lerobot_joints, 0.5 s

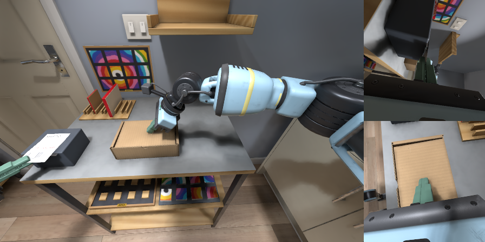R joints 131 22 -94 89 -78 51 -24, 583 44 879, 16 59 -79, 99 -7 14, 0. L joints 98 94 -90 109 29 39 -43, 503 382 879, 67 -74 0, 1 1 100, 0. Torso joints 283. Base. Camera 235 -13 1194, 76 -12 -64, -15 -99 0
{"right_j1.pos": 130.7, "right_j2.pos": 22.2, "right_j3.pos": -93.9, "right_j4.pos": 89.5, "right_j5.pos": -78.3, "right_j6.pos": 51.2, "right_j7.pos": -23.7, "right_grip.pos": 0, "left_j1.pos": 98.3, "left_j2.pos": 93.9, "left_j3.pos": -90.2, "left_j4.pos": 108.8, "left_j5.pos": 28.6, "left_j6.pos": 39.4, "left_j7.pos": -42.6, "left_grip.pos": 0, "t1.pos": 283.3, "forward.pos": 0.0, "left.pos": 0.0, "turn_left.pos": 0.0}

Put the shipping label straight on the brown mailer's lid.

{"right_j1.pos": 130.0, "right_j2.pos": 28.5, "right_j3.pos": -90.2, "right_j4.pos": 90.1, "right_j5.pos": -75.0, "right_j6.pos": 52.8, "right_j7.pos": -30.3, "right_grip.pos": 0, "left_j1.pos": 99.9, "left_j2.pos": 95.9, "left_j3.pos": -84.2, "left_j4.pos": 118.2, "left_j5.pos": 27.1, "left_j6.pos": 29.4, "left_j7.pos": -36.8, "left_grip.pos": 0, "t1.pos": 283.4, "forward.pos": -0.1, "left.pos": -0.1, "turn_left.pos": 0.0}
